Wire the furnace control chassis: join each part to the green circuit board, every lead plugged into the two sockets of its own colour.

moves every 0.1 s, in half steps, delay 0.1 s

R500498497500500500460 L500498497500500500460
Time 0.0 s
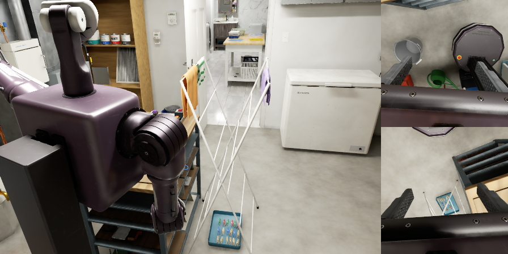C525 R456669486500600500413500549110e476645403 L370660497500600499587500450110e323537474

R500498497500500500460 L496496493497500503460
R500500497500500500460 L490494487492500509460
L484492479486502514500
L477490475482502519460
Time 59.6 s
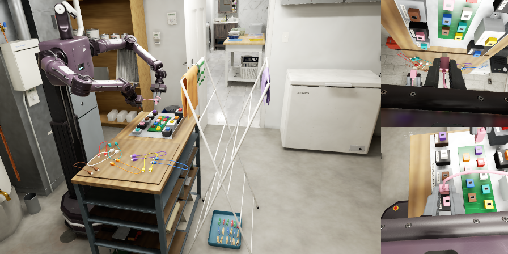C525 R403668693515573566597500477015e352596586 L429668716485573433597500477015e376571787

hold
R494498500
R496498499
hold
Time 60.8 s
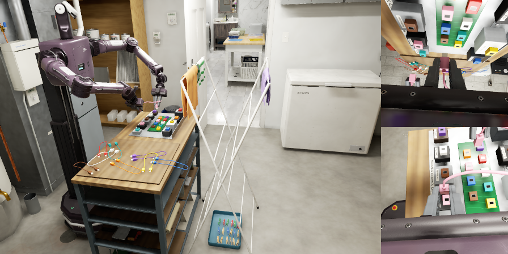C525 R403675693515573566597501477015e351600587 L429680716484573433597500477015e380578783

R496536499 L497540497
R496526499 L497528500
R497514497 L497514500
L496502499
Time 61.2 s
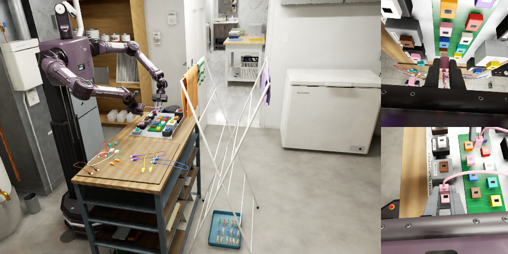C525 R403682693516574566597500477015e351602589 L429687716485573433597500477015e381582780

L496498499501500501500
hold
hold
hold
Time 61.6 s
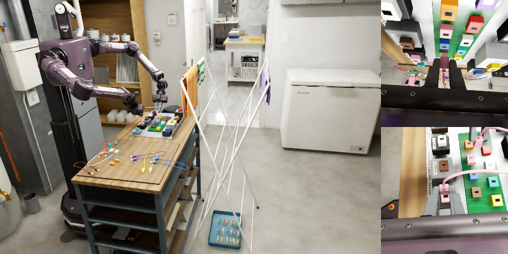C525 R403683693516574566597500477015e351602589 L429688716484573434597500477015e381582780

R496516499 L496516499
R496532499 L496532499500502500500
R497538500 L496538499
R499534499501500499500 L497534497
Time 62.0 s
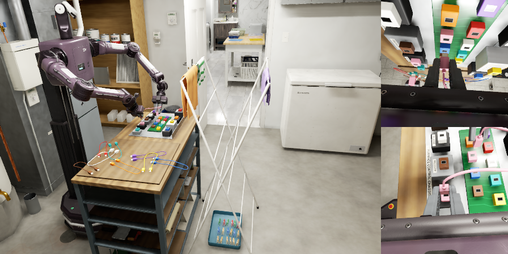C525 R403687693516574566597500477015e351605591 L429693716483573434597501476015e382586777

R496528499 L496526499
R497516497 L497516500
R496512499 L496512499
R497510500 L496510499
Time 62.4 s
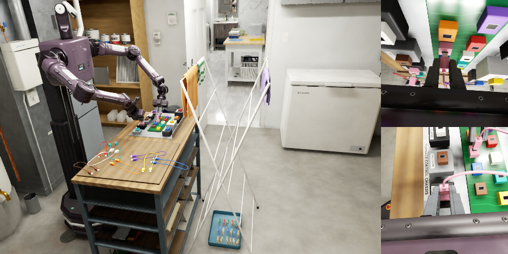C525 R403692693516573566597500477015e350607592 L429698716483573434597501476015e383589775

R496510499 L496508499
R496512499 L496512499
R497514500
R497512500
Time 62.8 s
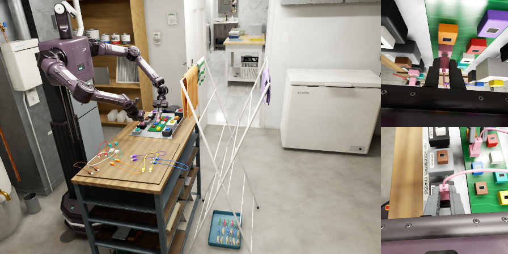C525 R403693693517573567597499477015e350607592 L429699716483573433597500476015e383590774

hold
hold
hold
hold
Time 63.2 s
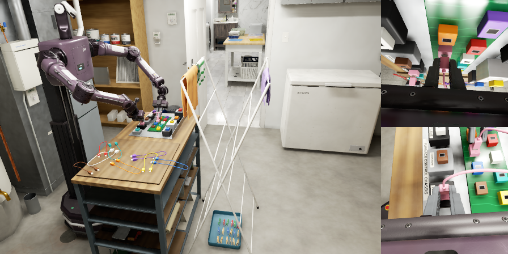C525 R403693693516573567597499477015e350607592 L429699716483572433597500476015e383591774

R497508500500500500500 L497516497
R496506499503500500500 L496524496
L494530494504498499500
R497508500 L496528493506498497500
R497516503497498503500
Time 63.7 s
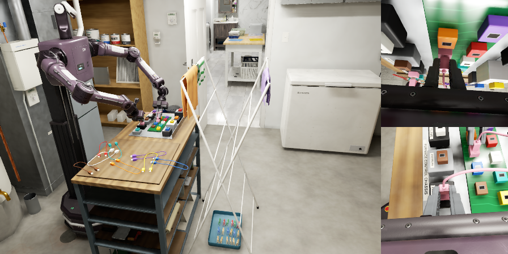C525 R403693693517572568597499477015e350608592 L429701716483572433597500476015e383592773

R499526504494498503500 L496526496
R499534504494500503500 L496516496506500500500
R499538504494500503500 L496506499501500501500
L497502497
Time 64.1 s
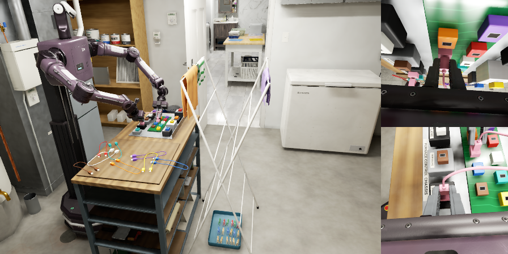C525 R403694693516572567597499477015e351608594 L429701716484572433597500476015e383592773

L497502497
R496520496494502503500
R496508493497502500500
R496506493
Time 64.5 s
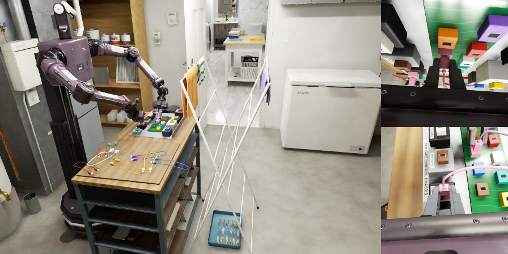C525 R403694693516572568597500478015e350608593 L429701716484572433597500476015e383592773

hold
hold
R497512497504500499500
R497520497510500498500
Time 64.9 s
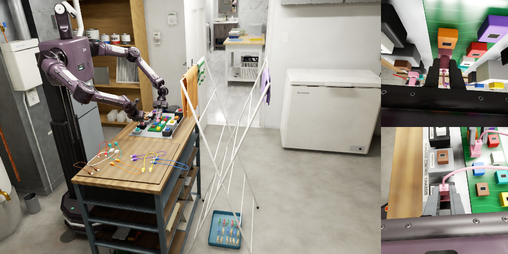C525 R403694693516572568597499477015e350608593 L429701716483572433597500476015e383592774

R497528500
R499534501
hold
R497528500
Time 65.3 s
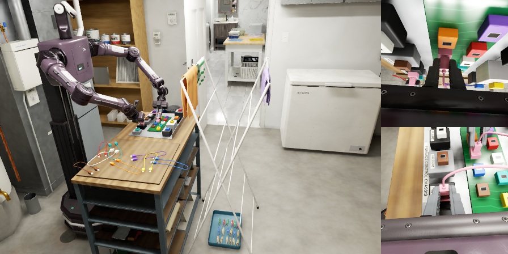C525 R403695693517567573597500478015e348610592 L429701716484573433597500476015e383592773

R497516497496502501500
R496504496497502500500
R496500496500502500500
hold
